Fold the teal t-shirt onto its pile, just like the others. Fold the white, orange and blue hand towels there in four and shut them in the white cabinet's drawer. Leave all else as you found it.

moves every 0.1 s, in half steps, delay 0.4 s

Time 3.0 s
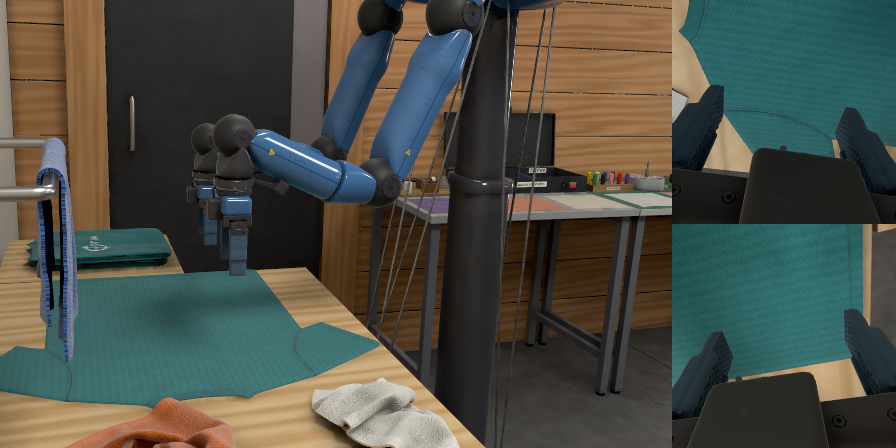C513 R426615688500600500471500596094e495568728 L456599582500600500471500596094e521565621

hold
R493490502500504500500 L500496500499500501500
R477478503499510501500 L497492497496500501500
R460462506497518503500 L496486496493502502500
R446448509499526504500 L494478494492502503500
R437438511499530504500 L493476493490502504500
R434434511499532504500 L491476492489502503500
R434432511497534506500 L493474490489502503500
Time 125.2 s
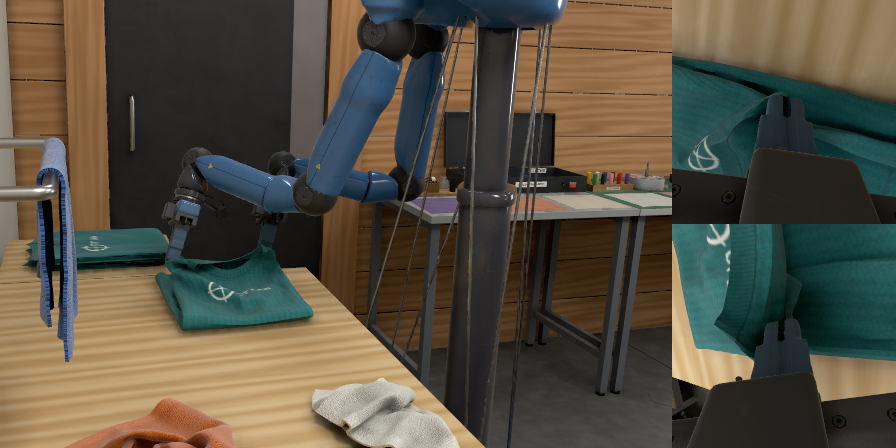C513 R460623686486581443461548579003e545586736 L410623666482589458464534587004e490578652

hold
hold
hold
hold
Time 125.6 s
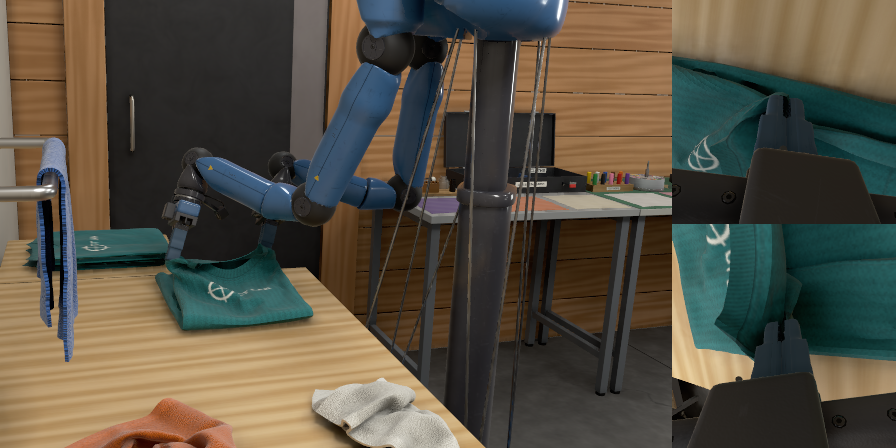C513 R460623686486581443461548579003e544592736 L410623666482589457464534587004e489584652

hold
R497508509497500497500 L497508509496500499500
R493518518494500497500 L492516520490500496500
R488522527491500497500 L486522529487500496500
R486526531490500493500 L484528531486500495500
R485528533490500493500 L485528533484500493500
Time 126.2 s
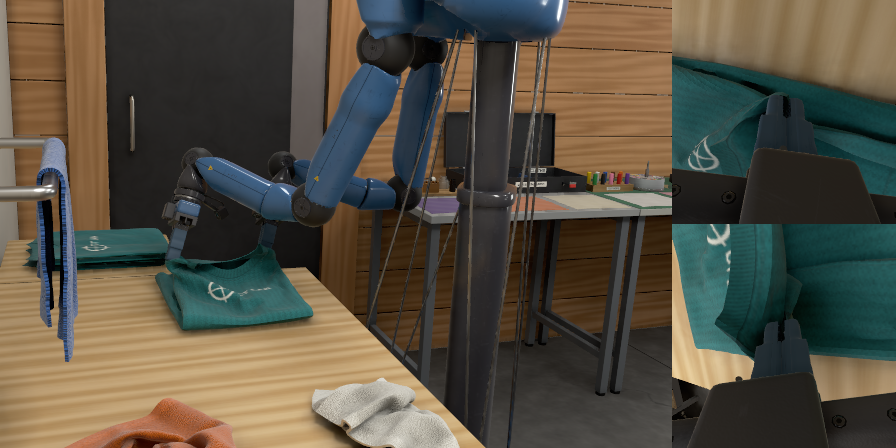C513 R460623686486581443461548579003e544591736 L410623666482589457464534587004e489584652

R486528534489500495500 L485526533484500493500
R486524534489500495500 L484524534484500493500
R486522534489500495500 L486522534483500495500
R489518528490500496500 L489518528486500495500
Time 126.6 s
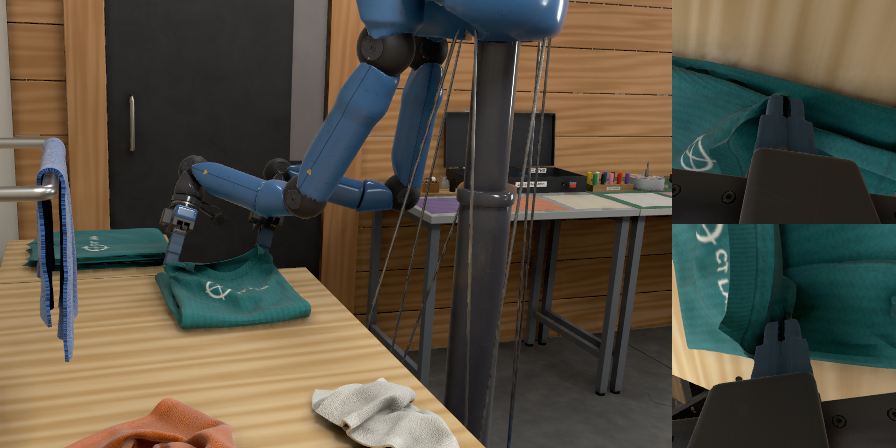C513 R457628691489578439463554575003e542591737 L407628671485585449465544583004e484579658

R492514523493500496500 L492514523490500496500
R495508514496500496500 L496508513494500497500
hold
R500500500 L503500500
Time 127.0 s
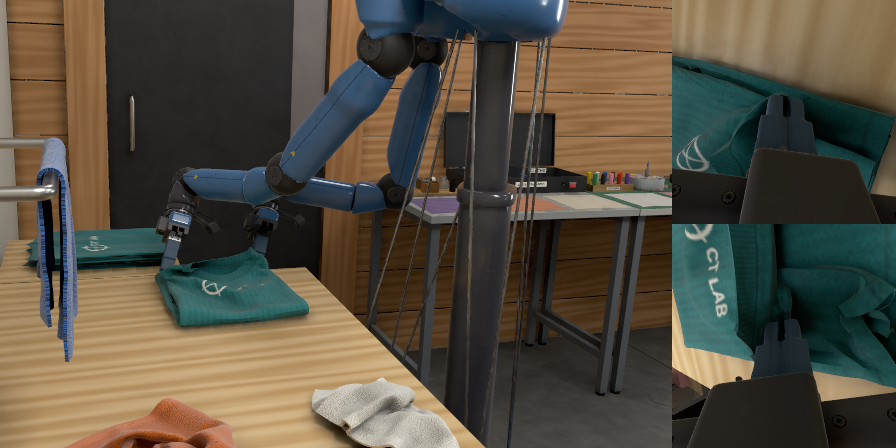C513 R454634699493573432465562570003e538591738 L404634679490578438467556576004e473568670

hold
hold
hold
hold
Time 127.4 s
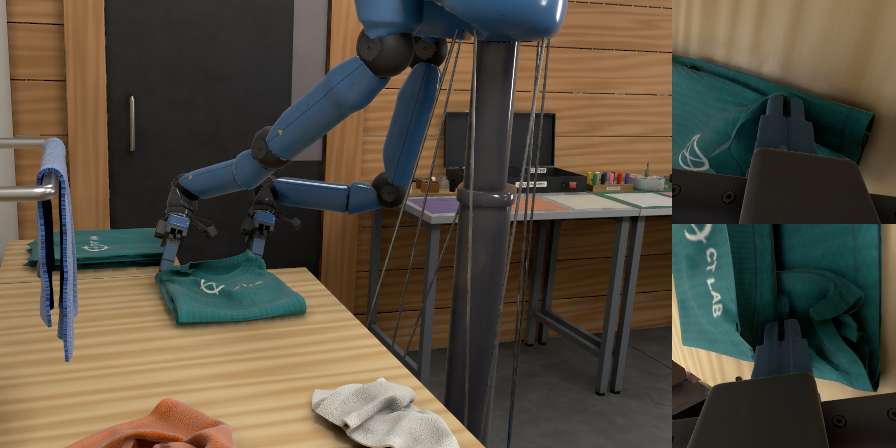C513 R453636702494570429467566568003e536590739 L403636682491575434468560573004e466558677

L500500500
hold
hold
hold
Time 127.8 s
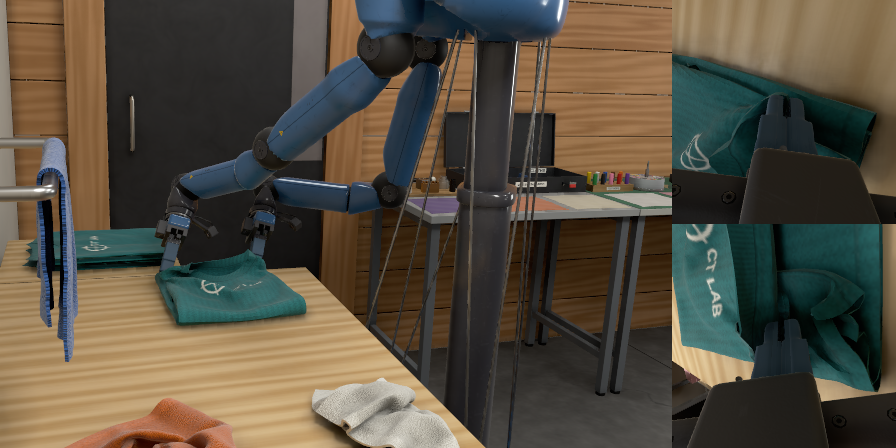C513 R453636702494570429467566568003e536590739 L403636682491575434468560573004e466558677

R500498500499500501533 L499498501501500499532
R500496500 L499496501
R499494501 L499494501501502501500
R500494503 L501494501501502501500
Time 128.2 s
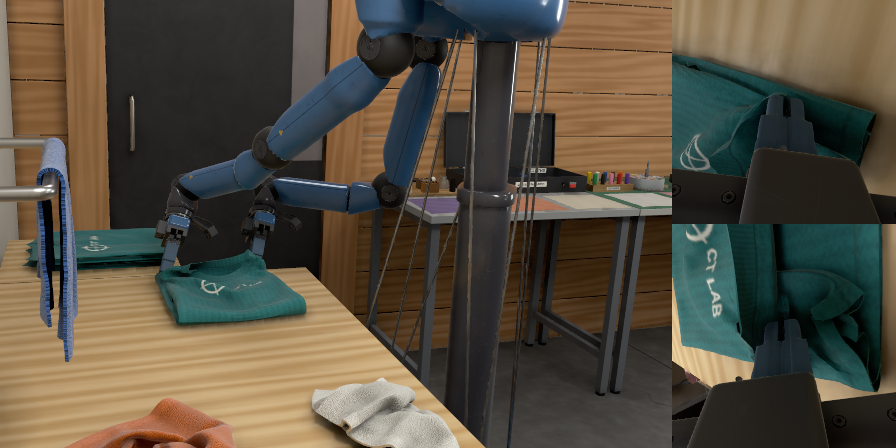C513 R453636702494570429467566568003e536590739 L403636682491575434468560573004e466558677

R500494503 L501496501503500500500
L499496501503500500500
R500496500
R500498500 L500498500
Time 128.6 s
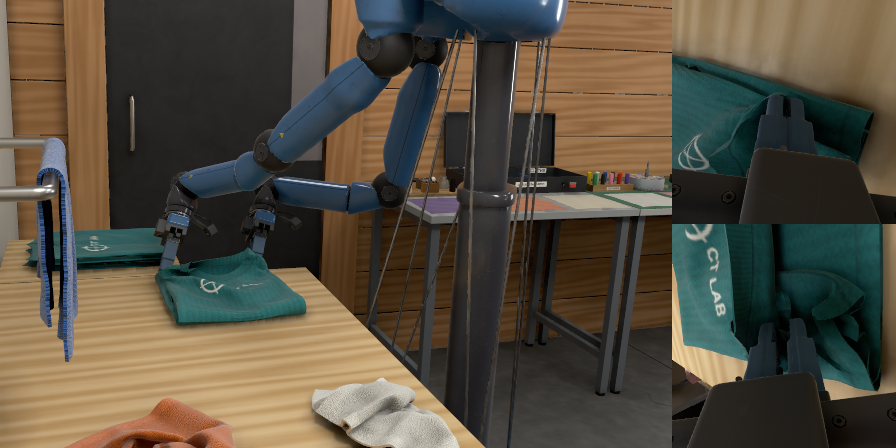C513 R452635703494570429467566567018e536590739 L403635682491576435469560574011e466559676

hold
hold
hold
hold
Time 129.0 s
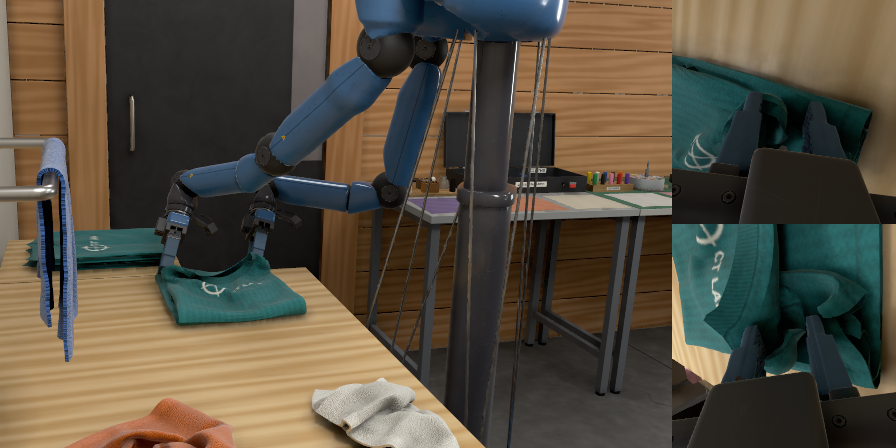C513 R452634703494570429467566567036e536590739 L402634683491577436469558575036e468561675

hold
R496500510506500503500 L496500510507500504500
R492498520511500505500 L492500520516500507500
R488498530517500508500 L489500528521500510500
R485498536523500511500 L485498536526498511500
R485494536526500514500 L484494537528500511500
R486492534527500512500 L486492534527500512500
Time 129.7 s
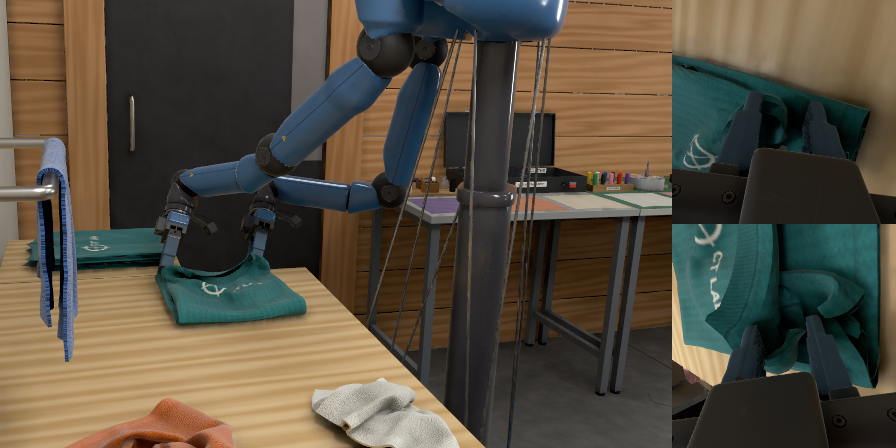C513 R452634704493572431466563569036e536590739 L402634684489579439468555577036e469563674

R488490530529500514500 L488490530527500512500
R490486524530500515500 L490486524526500511500
R496480513529500514500 L495480511524500510500
R500474500529500514500 L499472501521500510500
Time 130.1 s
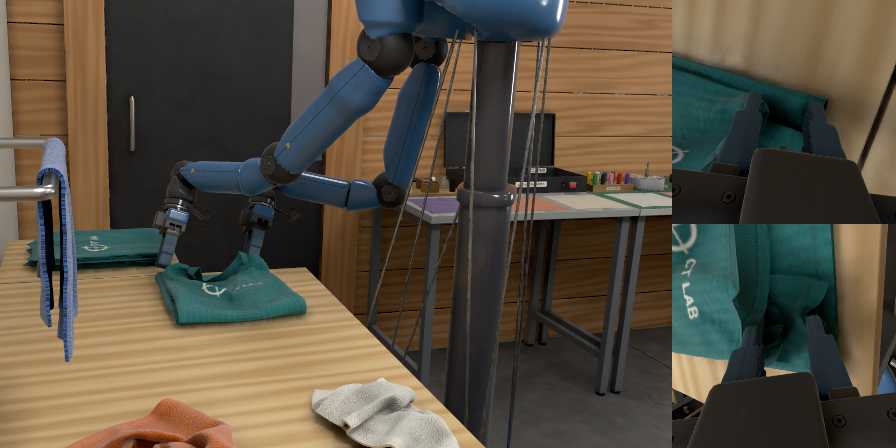C513 R449633711487580442461550578036e536590739 L399634691484587454464539585036e471566672

R503468491529500514500 L504468493520500508500
R505466489529500514500 L505468489520500508500
R504472490523500511500 L504474487516500507500
R503480491517500508500 L503480491510500504500
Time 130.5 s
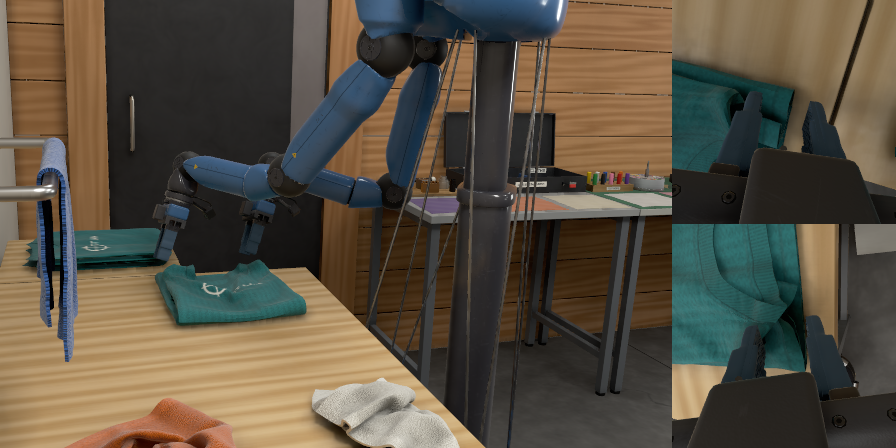C513 R447630716477590463457524587036e540591737 L397630696475593473461516591036e478574665

R501490496 L500488497506500503500
R500498500501500501500 L500498500
hold
hold
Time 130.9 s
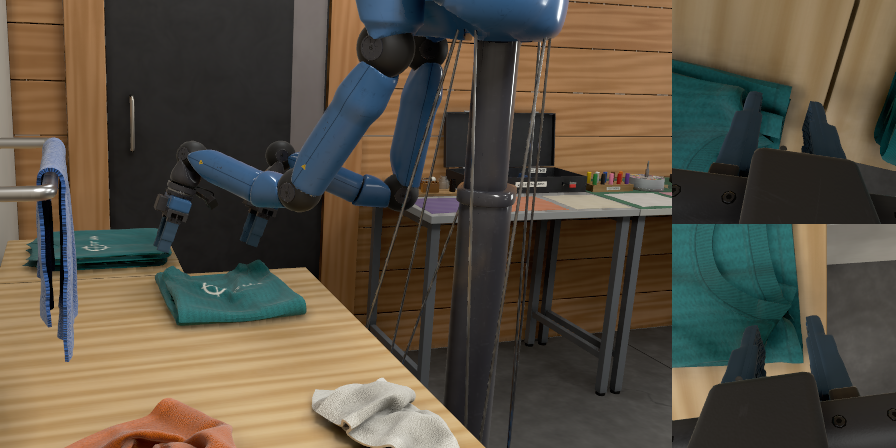C513 R447624714469593480455505589036e542591736 L398624694470594485461502592036e482578660

R508504489503502491540 L511506489503500491540
R517510474508502483540 L524512476505500483540
R518516464511502477540 L529516467508500480540
R519518463511504474540 L531518463510500479540
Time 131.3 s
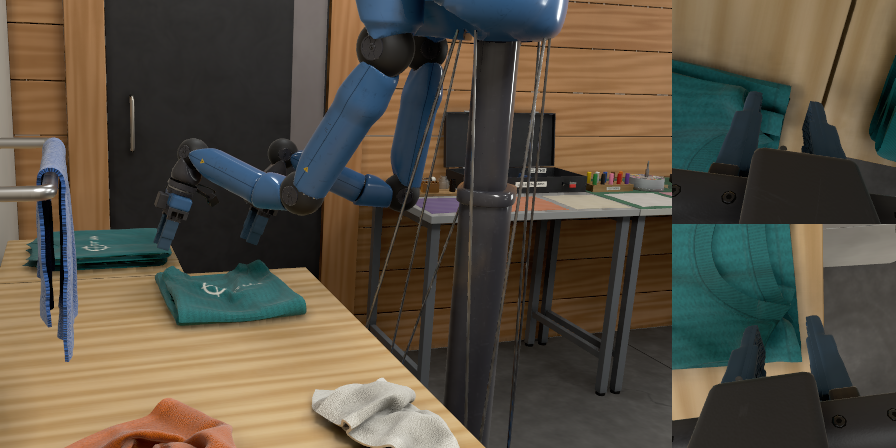C513 R447622714467593483456500590036e543591736 L398622694469594487461499592036e483579659

R522516463511506474540 L532520461510500476533
R521516464512504476534 L532518464510500476500
R519514469511504477500 L531516468507500479500
R518510473508504480500 L526514473505500483500
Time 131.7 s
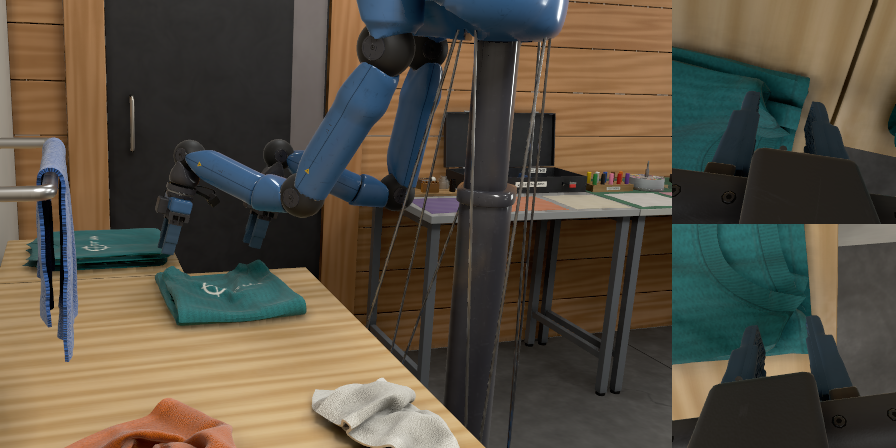C513 R451625708479597490457501590038e536590733 L403625688481598492461500592054e484581654

R511506483 L515508484504500490500
hold
hold
R500498503500500500500 L499498501
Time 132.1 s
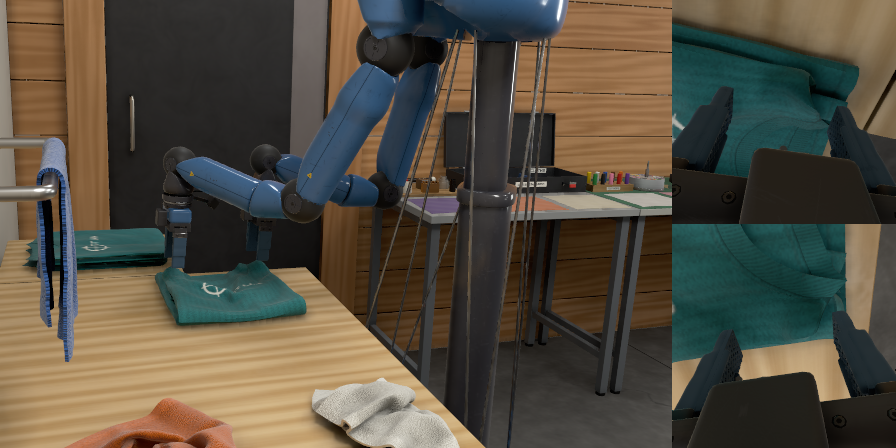C513 R455628701497600499461500592076e529588729 L410629681497600499461500592079e484582650

hold
hold
hold
R500512494 L501512499
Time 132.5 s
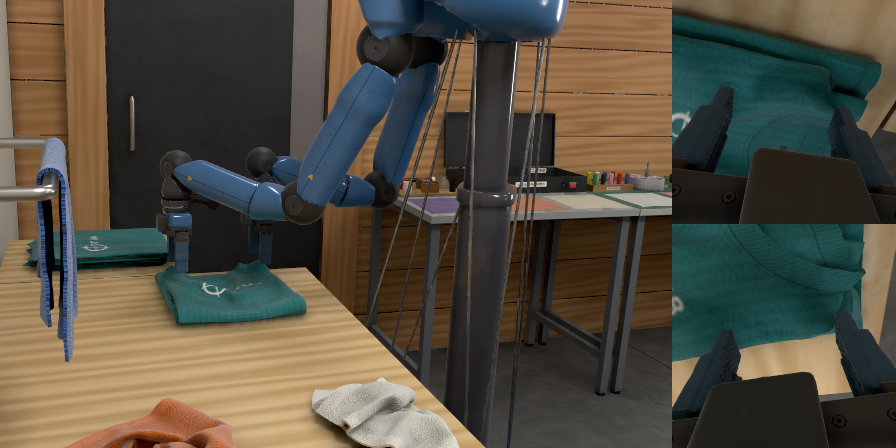C513 R456629699500600500461500592079e529588728 L411630679500600500461500592079e484582649

R497526492 L500522497
R497530492 L500528497
R497530492 L499528499
R497530492 L500528497
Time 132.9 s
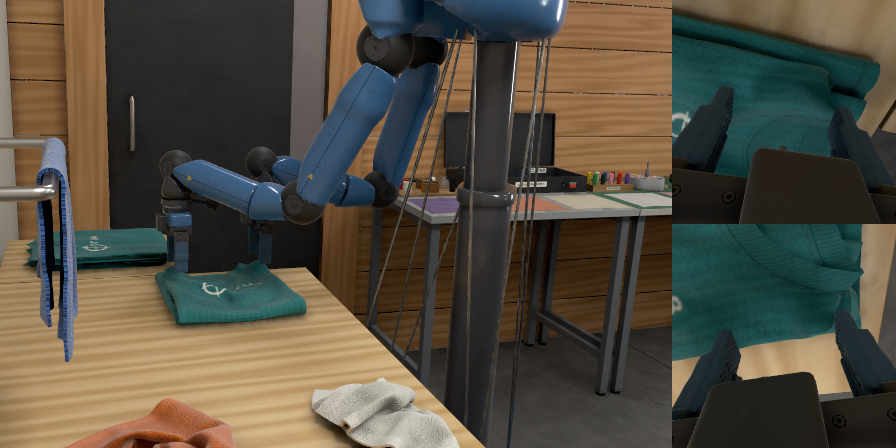C513 R456629699500600500461500592079e529588728 L411630679500600500461500592079e484582649

R498528493499500499500 L500524497
R500516494 L501514499
hold
hold
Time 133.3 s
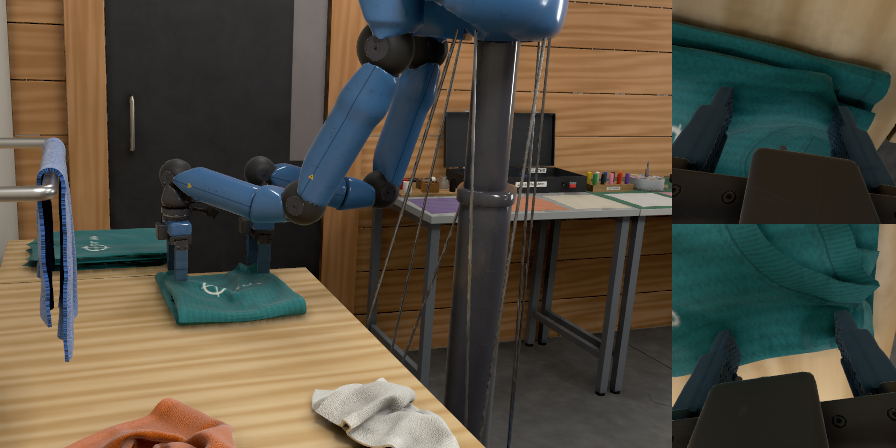C513 R455636697500600500461500592079e529588728 L410637679500600500461500592079e484582649

hold
hold
R500502500 L500502500
R500504500 L500506500
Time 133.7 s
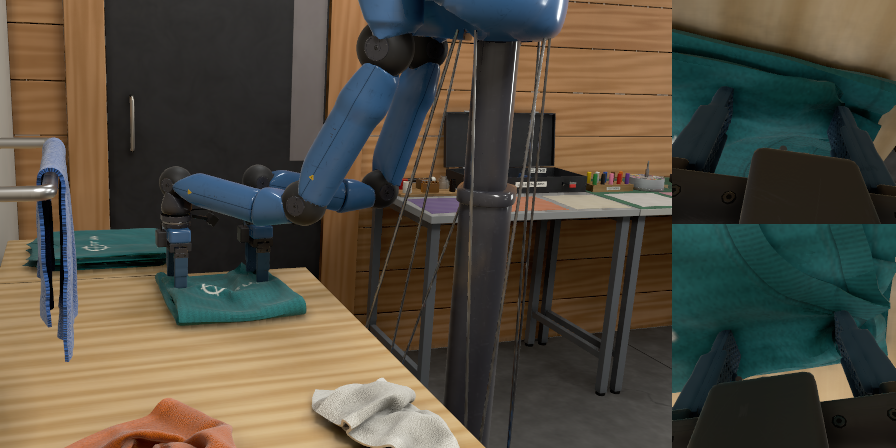C513 R455639697500600499461501592079e528588728 L410639679500600500461500592079e485582649

R501506501 L500508500
R501506501 L500510500
R500506500 L500510500
R500506500 L500510500
R500506500 L500508500
